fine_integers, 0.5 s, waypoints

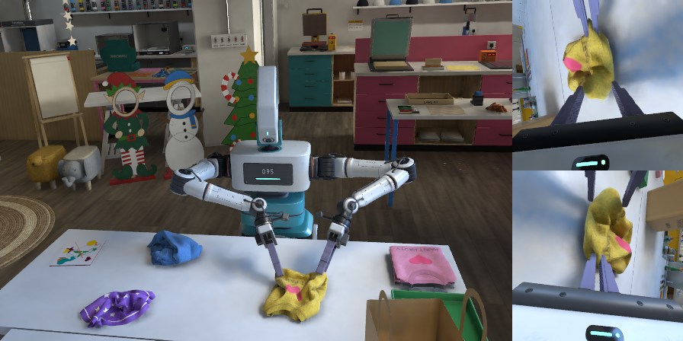R 528 89 803, 65 37 -66, 71 0 70, 9. L 525 229 813, 66 -34 -67, -71 1 -71, 64. Base. Camera 1930 280 1725, -92 -17 -35, -17 99 -4
52764,8898,80315,17089,19992,11262,865,52512,22903,81303,-17030,19874,-10851,6381,0,0,0

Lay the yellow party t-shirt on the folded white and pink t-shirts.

52747,8908,80298,17095,19964,11285,761,53208,22579,80605,-17029,19847,-10848,5381,-6,4,1
